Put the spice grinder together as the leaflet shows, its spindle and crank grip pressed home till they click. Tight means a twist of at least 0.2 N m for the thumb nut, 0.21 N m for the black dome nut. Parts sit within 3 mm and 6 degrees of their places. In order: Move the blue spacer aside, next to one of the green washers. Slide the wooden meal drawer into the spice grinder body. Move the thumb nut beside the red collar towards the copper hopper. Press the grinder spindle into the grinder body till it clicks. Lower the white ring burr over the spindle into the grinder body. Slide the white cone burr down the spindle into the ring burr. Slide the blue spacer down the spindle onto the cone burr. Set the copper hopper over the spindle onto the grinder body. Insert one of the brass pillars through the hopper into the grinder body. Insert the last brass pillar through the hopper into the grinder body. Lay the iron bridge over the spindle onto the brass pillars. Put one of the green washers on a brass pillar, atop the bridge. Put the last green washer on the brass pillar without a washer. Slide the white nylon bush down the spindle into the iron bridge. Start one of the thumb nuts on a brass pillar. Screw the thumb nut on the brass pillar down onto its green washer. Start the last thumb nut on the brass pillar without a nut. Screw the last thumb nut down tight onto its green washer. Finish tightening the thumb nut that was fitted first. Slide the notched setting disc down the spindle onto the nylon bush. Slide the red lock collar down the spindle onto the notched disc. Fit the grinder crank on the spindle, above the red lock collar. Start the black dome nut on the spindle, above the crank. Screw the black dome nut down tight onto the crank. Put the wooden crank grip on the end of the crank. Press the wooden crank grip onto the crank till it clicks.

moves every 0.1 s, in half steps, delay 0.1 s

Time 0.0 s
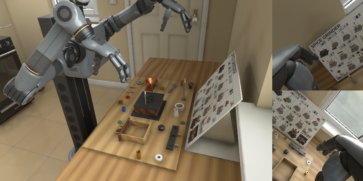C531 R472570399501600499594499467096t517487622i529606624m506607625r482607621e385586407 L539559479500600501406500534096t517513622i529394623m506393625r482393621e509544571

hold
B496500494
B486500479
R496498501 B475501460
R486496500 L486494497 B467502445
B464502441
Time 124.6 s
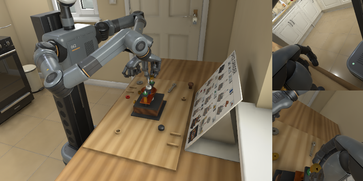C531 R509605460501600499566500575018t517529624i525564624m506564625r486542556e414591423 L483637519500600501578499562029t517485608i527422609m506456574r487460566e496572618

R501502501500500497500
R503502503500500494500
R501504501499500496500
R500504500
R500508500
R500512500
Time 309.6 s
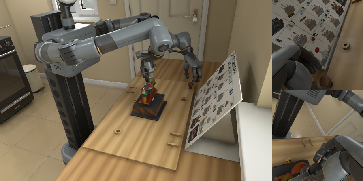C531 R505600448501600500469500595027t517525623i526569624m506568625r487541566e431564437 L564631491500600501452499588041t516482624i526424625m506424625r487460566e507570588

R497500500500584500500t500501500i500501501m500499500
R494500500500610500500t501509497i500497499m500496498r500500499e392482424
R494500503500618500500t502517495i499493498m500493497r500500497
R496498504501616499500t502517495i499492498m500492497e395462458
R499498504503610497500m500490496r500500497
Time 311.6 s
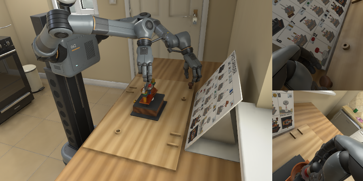C531 R506601448501600501477501403020t517528623i525566624m506565624r486543557e425537446 L564631491500600501452499588041t516482624i526424625m506424625r487460566e507570588

R501496499497610500500t502514497i500495499m500493498e566520601
R503494500499570499500t502517496i500494499m500492497
R501496499500526500500m500491496
Rt502512496m500491496
Rt502510497i500495498m500493497
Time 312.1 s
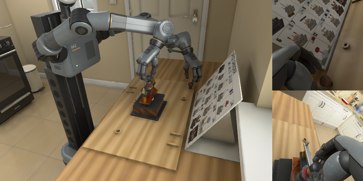C531 R506601448500600501417501444019t516530623i525566624m506565625r486543557e438541464 L564631491500600501452499588041t516482624i526424625m506424625r487460566e507570588

Rt502507498i500497499m500495498
R501496499500492500500t500503500i500499500m500498500
R501496499500478500500t499500500i500500501m500501500
R500496500499442499500t500499500i500501500m500501500
R500498500499404499500t500499500i500502500m500502500e443436472
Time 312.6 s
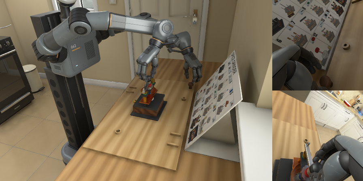C531 R506601448500600500425500434022t516528624i525567625m506567625r486543557e435537462 L564631491500600501452499588041t516482624i526424625m506424625r487460566e507570588

R499500501500386500500t500498500i500503500
R497500503500382500500t500498500i500502500m500502499
R497500503500382500500i500500499e415462438
R496500501501382501500i500499500
R496502501503382500500t500499500e409496427
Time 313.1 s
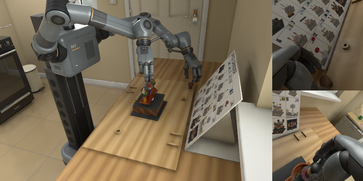C531 R506600449500600500520500402027t516525624i526569624m506570624r486543557e414525448 L564631491500600501453499588041t516482624i526424625m506424625r487460566e507570588

R496502501501382499500r500499504
R496502501501384499500i500501500r500499505
R496502499503388500500r500499505e435534438
R497500497503398500500r500499505
R500498497501410499500r500499505
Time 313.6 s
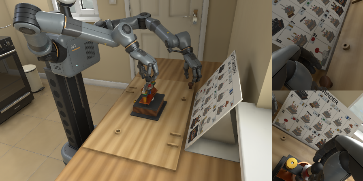C531 R505601449499600500595500470028t516525624i526569625m506570624r487541562e395531431 L564631491500600501453499588041t516482624i526424625m506424625r487460566e507570588

R501500499501416499500e488560455
R501502499501414499500e505584449
R500502494503414500500e517600452
R500502494503408500500t501499500e538608464
R499502496503398503500e564602484
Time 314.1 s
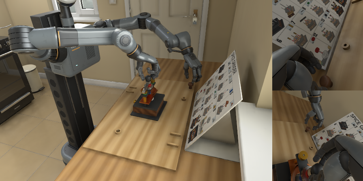C531 R505600448501600499588500548028t516525624i526570625m506570624r487540566e398553420 L564631491500600501452499588041t516482624i526424625m506424625r487460566e507570588

R499502499503390503500
R500500500503384503500
R501500501501382501500e616524559
R501502501501382501500e619502581
R501500501500400503500
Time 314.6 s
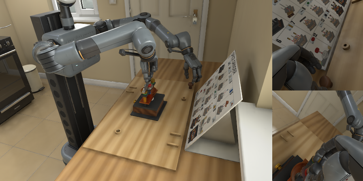C531 R505600447502600499514500599029t517524624i526570625m506570624r487540566e418564426 L564631491500600501452499588041t516482624i526424625m506424625r487460566e507570588

R499500504500444503500
R497500503500482503500
hold
hold
hold
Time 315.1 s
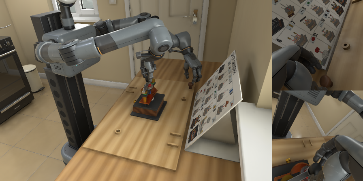C531 R505600448501600500467500595029t517524624i526570625m506570624r487540566e431564437 L564631491500600501452499588041t516482624i526424625m506424625r487460566e507570588

hold
hold
hold
R499500499500508500500t500502500i500499500m500499500
R497500500500522500500t500505500i500495500m500496500
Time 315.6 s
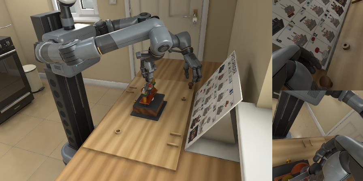C531 R505600448501600500468500595029t517524624i526570625m506570624r487540566e430564437 L564631491500600501452499588041t516482624i526424625m506424625r487460566e507570588

R497500500500560500500t500505500
R497500500500596500500t500501500m500496500e406486427
R496498501501614499500t500506498i500499499m500499499
R496498501501618499500t501512496i500495498m500497498r500500497
R497500503501614499500t502516496i499493498m500495498e398464464
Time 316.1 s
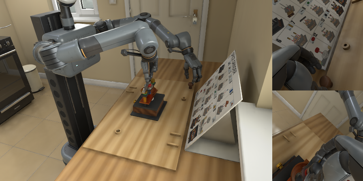C531 R505601448500600499530501595022t517527624i525566625m506566624r487540566e414562424 L564631491500600501452499588041t516482624i526424625m506424625r487460566e507570588

R500500503501606499500t502518495i499491498m500491497r500500497
R501498504501598499500t503519494i499490497m500490496r500500497e441444500
R500498503501592499500t503518494
R500500503500590497500m500490497r500500497
R501500501499592499500t503517495m500491497r500500497
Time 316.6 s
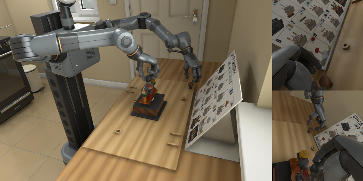C531 R505601448500600500597500523019t516530623i525565624m506566624r487541561e394548421 L564631491500600501452499588041t516482624i526424625m506424625r487460566e507570588

R501498501500592500500t503516495
R503500503500600500500t502515496i499491498r500501498e536470524
R503500503499610499500t502514496m500492497r500501498
R503498500497616500500i499492498e575470546
R503498500497618500500t502513497r500501499
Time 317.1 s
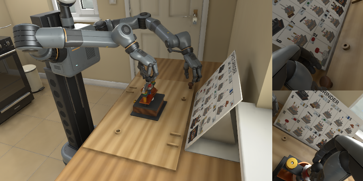C531 R505601449501600502576500435019t516530623i525565624m506566624r487541557e404541428 L564631491500600501452499588041t516482624i526424625m506424625r487460566e507570588

R503498500497620503500t502512497i499493498m500493498e592480569
R501498499499620501500r500501499e592482580
R501498499499620501500t502512497m500494498
R501498499497618503500t502511497i500494498e581498591
R500500497497618503500e577488615
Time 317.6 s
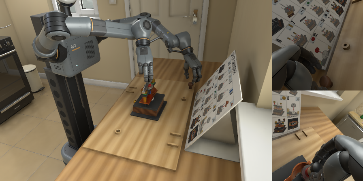C531 R506601448501600502477502403019t517529623i525565624m506566624r486543556e427538448 L564631491500600501452499588041t516482624i526424625m506424625r487460566e507570588

R499498499497620503500i500495499e572500624
R500494500499592501500e553518586
R501496501500542500500t502512497
hold
R497496500500500500500
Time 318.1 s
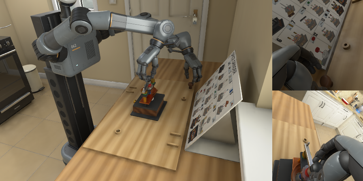C531 R506601448501600500417501444019t517530623i525566625m506566624r486543556e438540465 L564631491500600501453499588041t516482624i526424625m506424625r487460566e507570588

Rt502510498m500494498
hold
R499496501500494500500t501505499i500497499m500497499
R499498501500488500500t500500499i500499500m500499500
R500498500500462500500t500499500i500501500m500501500
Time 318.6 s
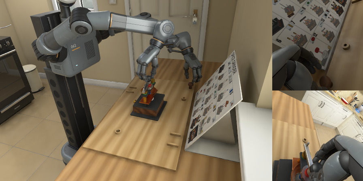C531 R506601448500600500418501443020t517529624i525566625m506566624r486543556e438540465 L564631491500600501453499588041t516482624i526424625m506424625r487460566e507570588

R500498500499420499500t500499500i500502500m500502500e453446479
R499498501499392499500t500498500i500502500m500502500
R494500503500384500500i500502500m500502500
R496500501501382501500t500498500e416452445
R499502501500382500500i500501500r500499503
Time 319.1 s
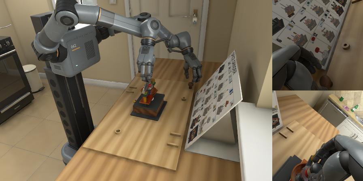C531 R506601448500600500488500401026t517526623i525568625m506569625r486543556e421525455 L564631491500600501452499588041t516482624i526424625m506424625r487460566e507570588

R497502503501382499500i500501500m500499500r500499505
R496502501501382499500m500499500r500499505e409504421
R494502500501384499500t499499500r500499505
R496502501503386500500r500499505
R499500499503392500500r500499504e443538444
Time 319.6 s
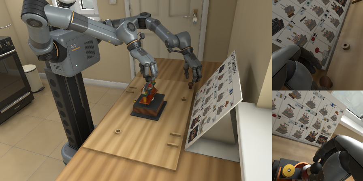C531 R505601449500600500582500443028t517525623i526569625m506569625r487541563e399528435 L564631491500600501453499588041t516482624i526424625m506424625r487460566e507570588

R500500497501402499500
R500500500501410499500e478558451
R500502500501412499500e495584442
R499502496501412499500e511600446
R500502494503412500500e529606459
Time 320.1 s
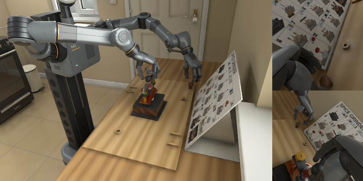C531 R505601449501600499596500528028t517524623i526569625m506569625r487540566e395545422 L564631491500600501452499588041t516482624i526424625m506424625r487460566e507570588

R500502494501404501500r500500501e552596478
R500502497501392501500
R500500500501386501500
R500500500503382503500
R500502500501382504500e618518571
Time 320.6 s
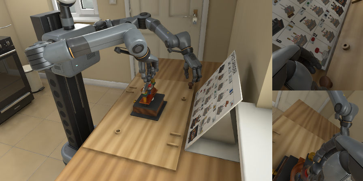C531 R505600448502600499533500594028t516524623i526569625m506569625r487540567e415563424 L564631491500600501452499588041t516482624i526424625m506424625r487460566e507570588

R501502501500386503500m500501500
R500500503500426503500
R497500503500470503500
hold
R496500499
